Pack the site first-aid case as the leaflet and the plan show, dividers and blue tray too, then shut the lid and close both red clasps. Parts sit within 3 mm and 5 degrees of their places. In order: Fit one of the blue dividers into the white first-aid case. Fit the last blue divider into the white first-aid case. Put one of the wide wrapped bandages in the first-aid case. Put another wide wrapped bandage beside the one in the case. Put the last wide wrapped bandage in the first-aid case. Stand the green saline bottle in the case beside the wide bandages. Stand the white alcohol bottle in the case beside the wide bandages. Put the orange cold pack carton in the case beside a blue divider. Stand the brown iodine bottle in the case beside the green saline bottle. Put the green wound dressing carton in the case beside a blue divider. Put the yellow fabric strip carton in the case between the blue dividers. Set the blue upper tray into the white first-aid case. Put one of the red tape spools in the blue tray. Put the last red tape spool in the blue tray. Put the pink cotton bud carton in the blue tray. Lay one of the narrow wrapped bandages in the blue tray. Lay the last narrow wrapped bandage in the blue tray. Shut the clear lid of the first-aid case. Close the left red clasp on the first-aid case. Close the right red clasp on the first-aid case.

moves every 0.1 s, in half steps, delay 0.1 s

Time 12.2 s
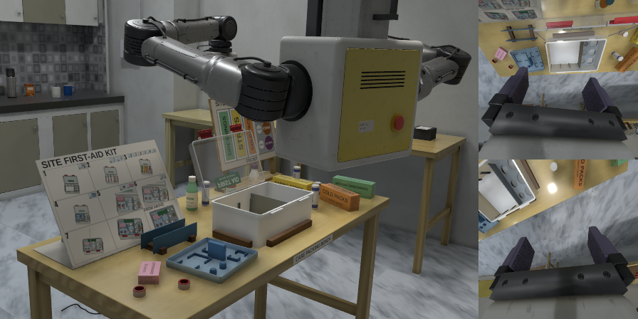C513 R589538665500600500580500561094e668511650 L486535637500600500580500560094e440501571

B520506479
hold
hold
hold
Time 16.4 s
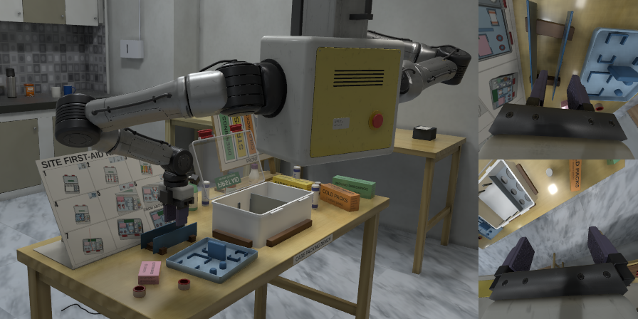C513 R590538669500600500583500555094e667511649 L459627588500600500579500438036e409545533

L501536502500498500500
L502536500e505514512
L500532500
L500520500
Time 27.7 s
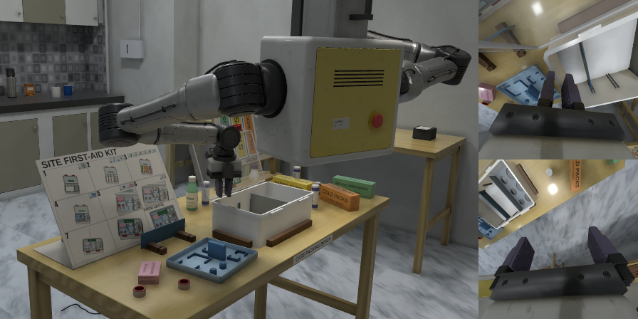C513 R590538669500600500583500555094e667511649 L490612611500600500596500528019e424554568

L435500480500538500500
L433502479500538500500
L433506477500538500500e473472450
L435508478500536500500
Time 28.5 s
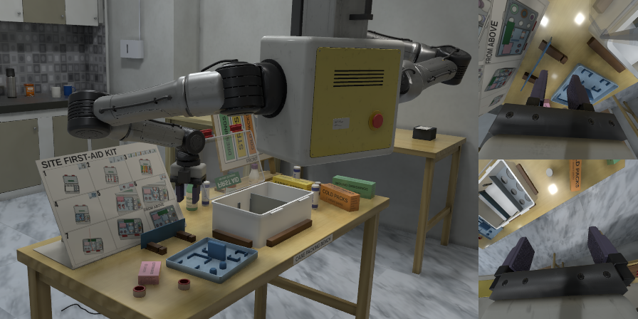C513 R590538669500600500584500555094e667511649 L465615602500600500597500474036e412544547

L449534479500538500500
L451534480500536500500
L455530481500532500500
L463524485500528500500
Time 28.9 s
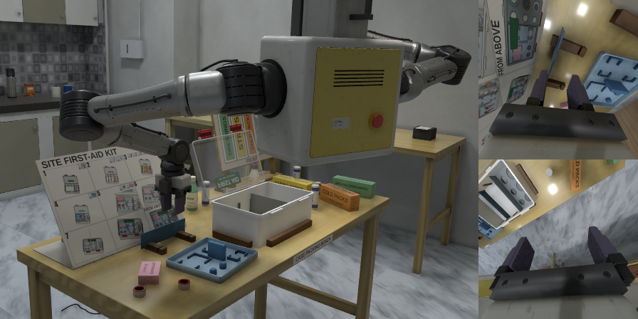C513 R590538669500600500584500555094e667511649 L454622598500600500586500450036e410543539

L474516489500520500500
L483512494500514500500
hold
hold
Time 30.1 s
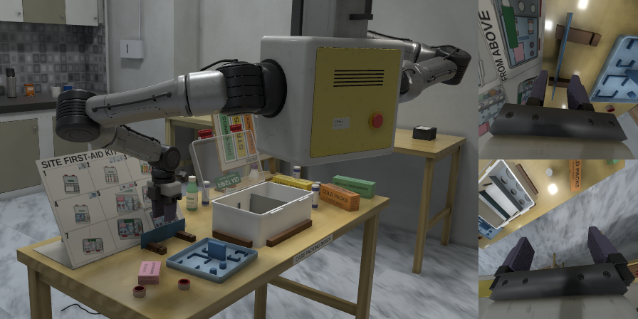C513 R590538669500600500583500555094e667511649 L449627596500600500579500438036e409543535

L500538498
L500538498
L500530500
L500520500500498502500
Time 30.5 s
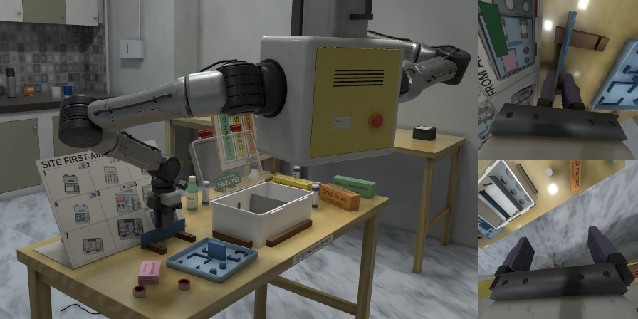C513 R590538669500600500583500555094e667511649 L449634596500600500579500438017e410546536

L500512500
L500506500500500500500
hold
hold
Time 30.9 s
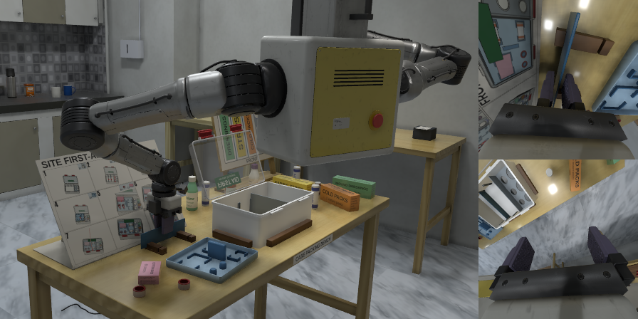C513 R590538669500600500583500555094e667511649 L449636596500600500579500439017e411548537

L500500500500500500483
hold
hold
hold
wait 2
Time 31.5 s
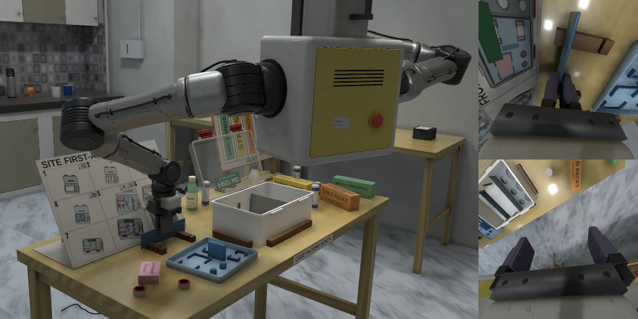C513 R590538669500600500584500555094e667511649 L449636596500600500579500439005e411548537

hold
hold
L500494500
L500490500
L500480500
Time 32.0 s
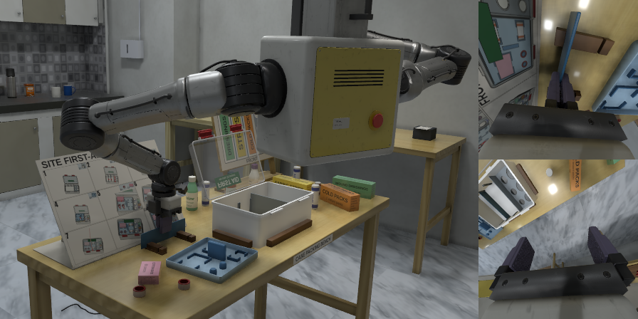C513 R590538669500600500584500555094e667511649 L449636596500600500579500439002e411548537

L502472500500498500500
L511460498500492500500
L524450496500486500500
L539438493500478500500
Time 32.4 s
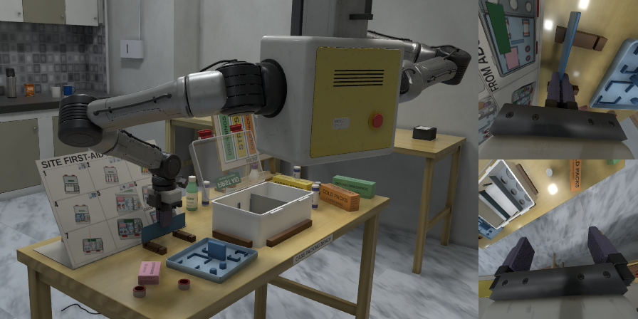C513 R590538669500600500583500555094e667511649 L450630596500600500580500441002e410546536

L549430493500472500500e496478507
L557426493498466500500e498476518
L562424492498464500500
L565424493500464500500
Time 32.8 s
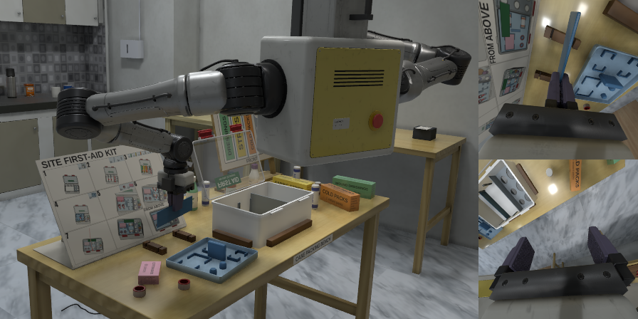C513 R590538669500600500584500555094e667511649 L459616594500600500590500457002e409541537

L567430496500464500500
L568444507500462500500
L571460522499462498500
L575480539500462498500
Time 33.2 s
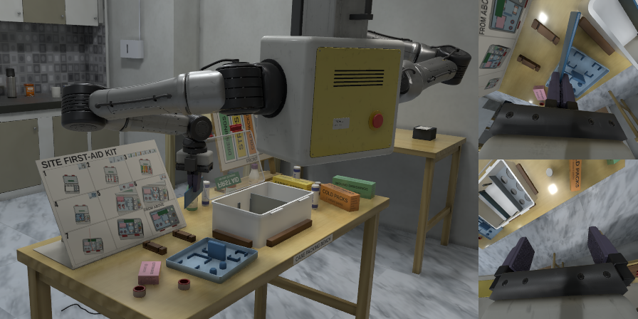C513 R590538669500600500583500555094e667511649 L473602594499600500598501482002e410539544

L578496550500462500500e542520599
L583506557500462500500e551524603
L582508561500462500500
L581510563500462498500
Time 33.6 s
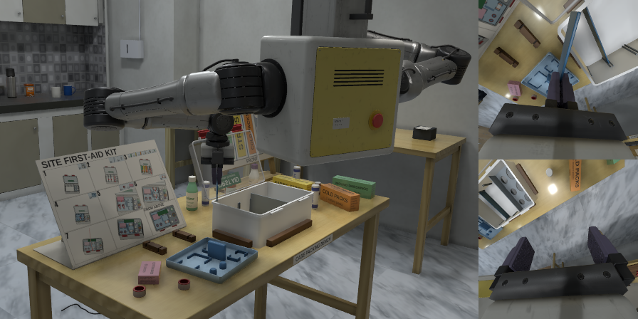C513 R590538669500600500583500555094e667511649 L489600603500600500600500510002e418543564

L579510563500462500500
L580512561502462500500
L576514558502462500500
L571520555500462498500e567526556
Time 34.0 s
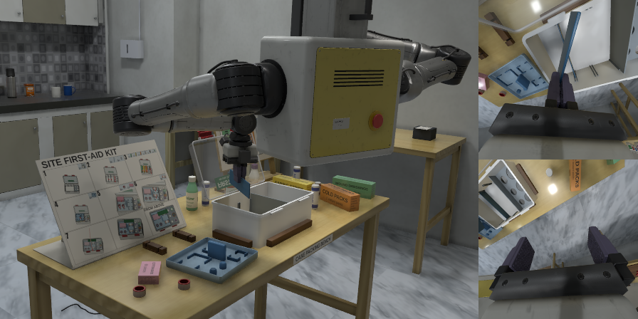C513 R590538669500600500584500555094e667511649 L506602616500600499593501537002e432550581

L562526548500464498500
L548536539502468500500
L535544527502470500500
L519546515500474500500
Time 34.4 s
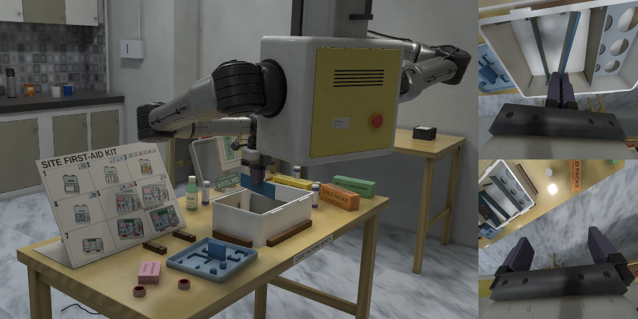C513 R590538669500600500584500555094e667511649 L519607626500600500581500559002e445556591

L509544506500476500500
L501536502502478500500
L500528500502478500500
L500518500500482500500
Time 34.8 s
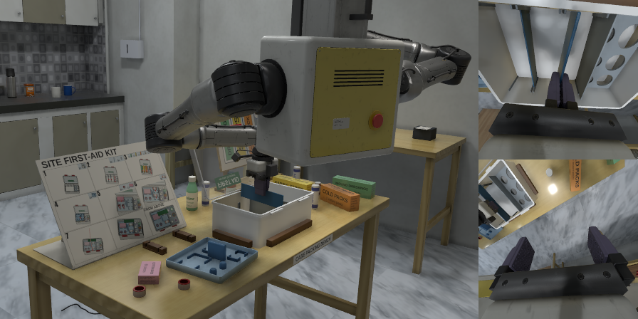C513 R590538669500600500583500555094e667511649 L522616628500600500569500573002e450563591

L500510500500488500500
L500504500
L500500500500498500500
L500500500
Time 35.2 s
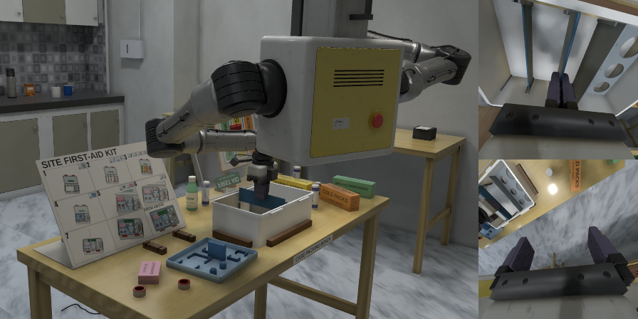C513 R590538669500600500584500555094e667511649 L522619628500600500561500579002e450565590

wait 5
L498502500
L498506500
L500510500
L500512500
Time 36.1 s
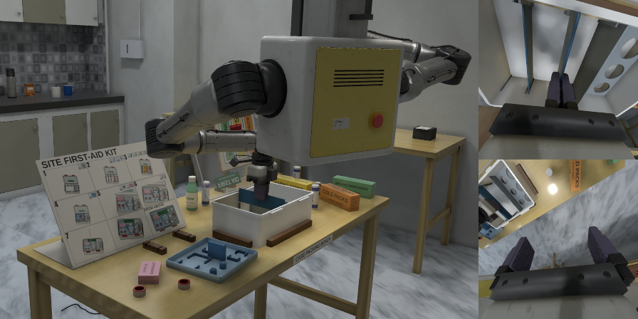C513 R590538669500600500584500555094e667511649 L521620628500600500561500579002e450565590

L500512500
L500512500
L500512500
L500512500
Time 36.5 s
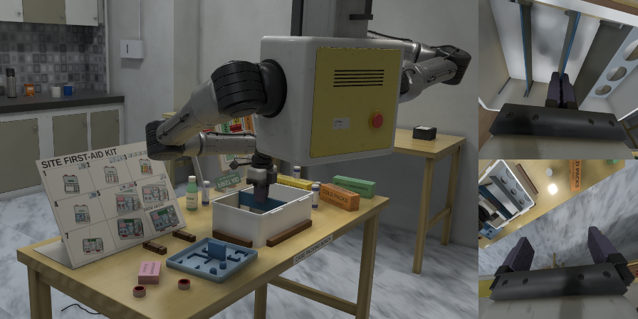C513 R590538669500600500584500555094e667511649 L521622628500600500561500579002e451567589

L500510500
L500510500
L500512500e500500500
L500512500
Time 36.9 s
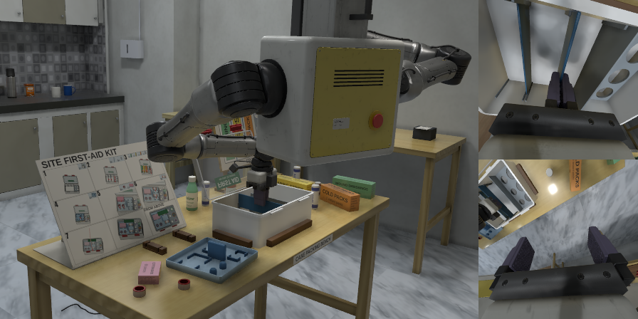C513 R590538669500600500583500555094e667511649 L521624628500600500561500579002e451568589

L500510500
L500512500
L500512500
L500512500
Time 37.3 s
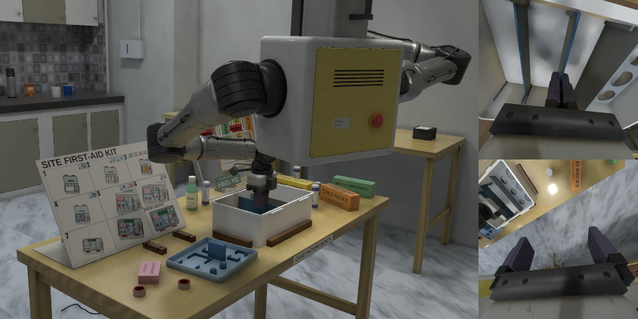C513 R590538669500600500583500555094e667511649 L522627628500600500561500579002e451568589

L500512500
L500512500
L500510500
L500510500
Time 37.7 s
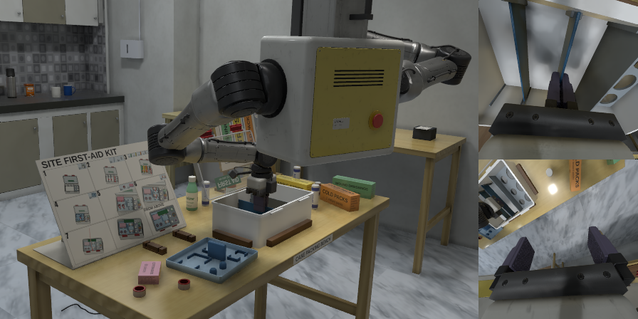C513 R590538669500600500583500555094e667511649 L521629628500600500561500579002e452570588

L500512500
L500512500
L500512500
L500512500
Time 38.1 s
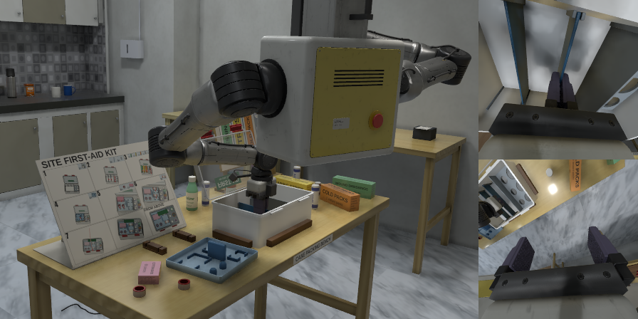C513 R590538669500600500584500555094e667511649 L521632628500600500561500579002e452571588

L500512500
L500512500
L500512500
L500512498
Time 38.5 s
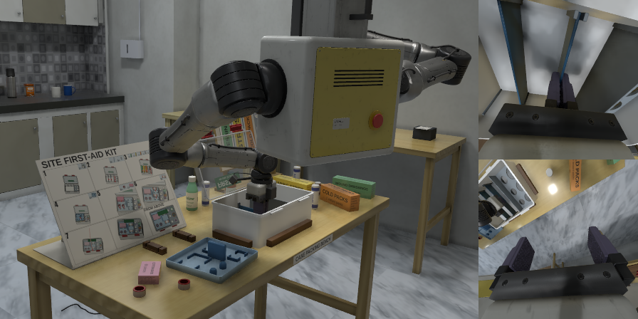C513 R590538669500600500584500555094e667511649 L522634628500600500561500579002e453572587

L500510498
L500508500
hold
hold
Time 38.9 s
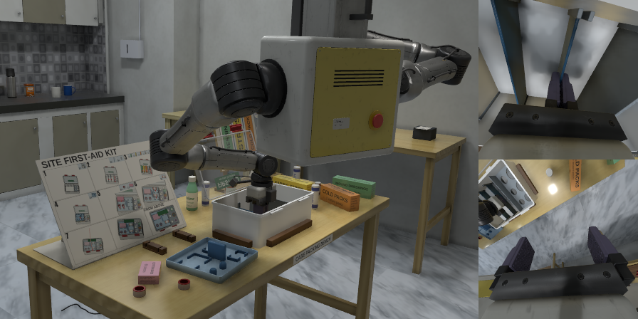C513 R590538669500600500583500555094e667511649 L522636628500600500561500579002e454573587

hold
L500500500500500500514
hold
hold
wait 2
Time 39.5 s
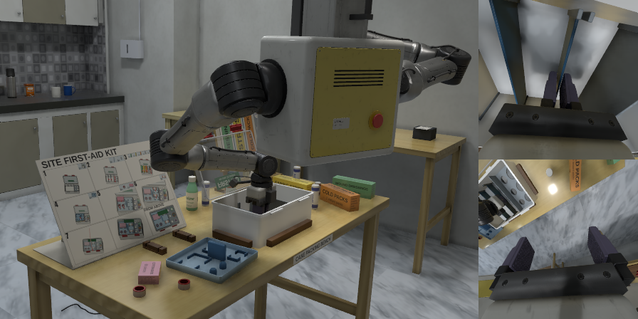C513 R590538669500600500583500555094e667511649 L522637628500600500561500579015e454573587

hold
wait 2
L500494500
L500484500
L500470500e492480508
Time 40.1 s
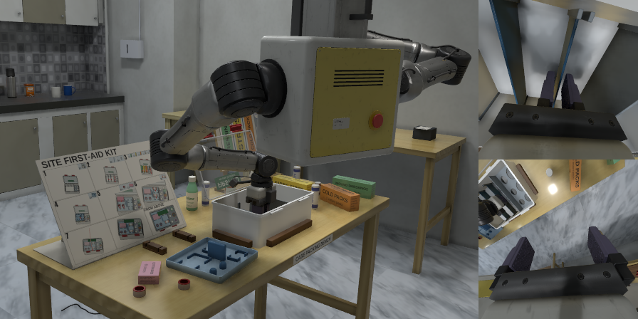C513 R590538669500600500583500555094e667511649 L522636628500600500561500579016e454573587

L500454500
L500434500
L500418500
L500412500
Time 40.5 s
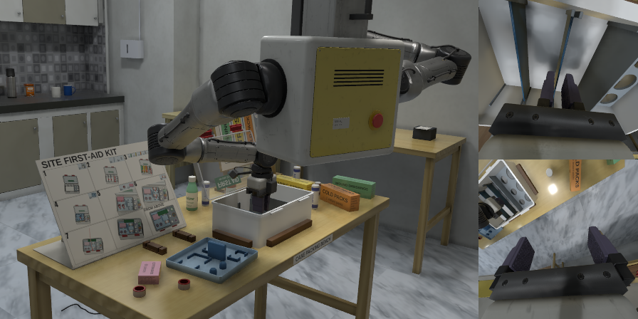C513 R590538669500600500584500555094e667511649 L522627628500600500561500579016e451568588

L500416502e486458515
L500436500e490464514
L500458500
L500482500
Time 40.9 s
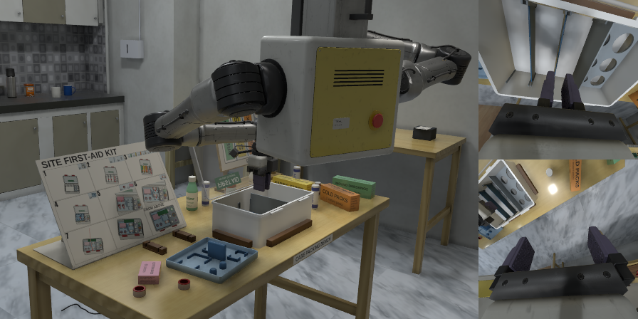C513 R590538669500600500584500555094e667511649 L521610628500600500561500579016e449560591

hold
hold
hold
B507503500
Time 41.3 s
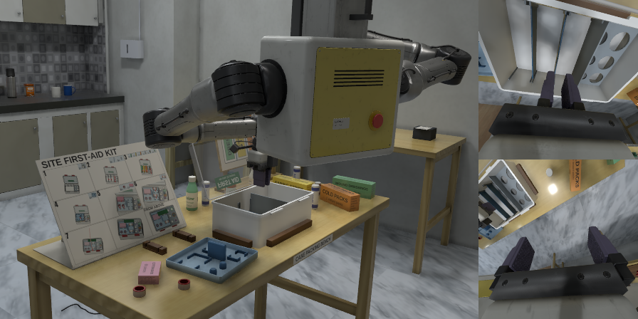C513 R590538669500600500584500555094e667511649 L521608628500600500561500579016e449559592

B517506500
B523508500
B517506501
hold
